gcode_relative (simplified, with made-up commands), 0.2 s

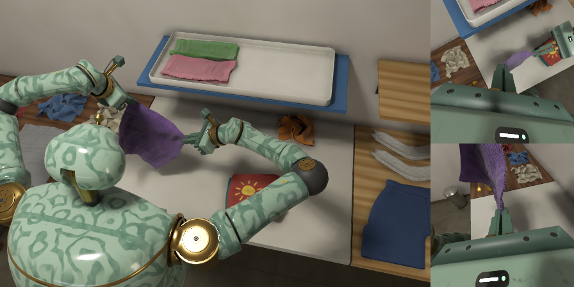R 495 -70 258, 15 85 -51, 99 -10 12, 3. L 480 89 419, 54 -24 -81, -61 -77 -18, 2. Base. Camera -325 -414 1217, 64 19 -74, 24 -97 -4

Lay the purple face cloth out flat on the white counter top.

T1 G91 G1 X0.4 Y-8.0 Z12.1 A-5.3 B-0.9 C-1.3 S0.8
T2 G91 G1 X2.9 Y5.8 Z-5.8 A0.1 B-0.9 C-5.1 S0.9
